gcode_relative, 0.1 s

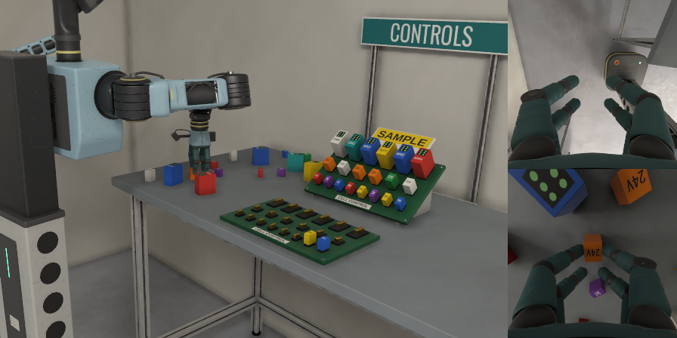R 472 -53 34, 0 1 -100, 54 84 0, 19, tips 18 -16 131, 19 18 131, -19 16 131, -19 -15 131. L 299 378 221, 0 0 -100, 0 -100 0, 34, tips 19 25 131, 19 -25 131, -19 -25 131, -19 25 131. Base. Camera -735 -1256 541, 75 60 -28, 63 -77 2

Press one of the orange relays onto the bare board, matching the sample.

T1 G91 G1 X0.0 Y0.0 Z0.0 A0.0 B0.0 C0.0 S2.4
T1 M100 (thumb) 0.0 9.9 -3.8
T1 M100 (index) 0.0 -14.1 -6.7
T1 M100 (middle) 0.0 -14.7 -7.0
T1 M100 (ring) 0.0 14.9 -7.0
T2 G91 G1 X0.0 Y0.0 Z0.0 A0.0 B0.0 C0.0 S34.8
